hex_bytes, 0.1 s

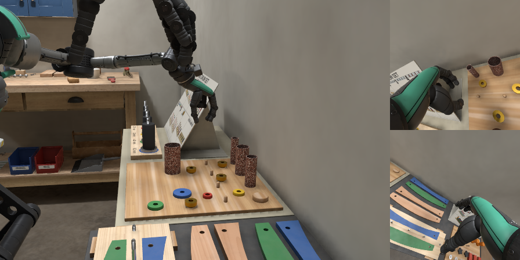R -72 31 418, 0 100 0, 99 0 12, 96, tips 15 -12 123, 21 106 124, 4 106 125, -13 107 122, -28 104 102. L 29 288 1156, 0 100 1, -82 0 -58, 35, tips 15 -22 124, 23 -72 125, 6 -72 125, -10 -40 65, -21 -39 59. Base. Camera 445, 0 27 96, 100 -1 0

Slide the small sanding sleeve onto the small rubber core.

80080080080080080000080080080080080080080080080080080080080080080089C6F88147F58047EE9EA8018198018007EB8018008008007FE80180C800800800800800800
